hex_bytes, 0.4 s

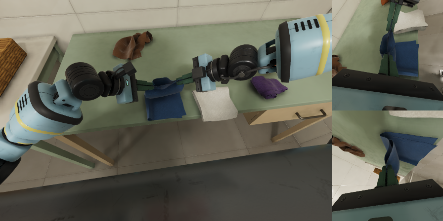R 53 372 360, -74 62 28, 12 53 -84, 2. L -60 368 331, 66 59 46, 13 52 -85, 2. Base. Head -8 58. Camera 1282, 0 85 53, 100 0 0

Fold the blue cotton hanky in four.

8098F68248E6878711FFF7DE90F8178E17DD8F4FFF800800800800800
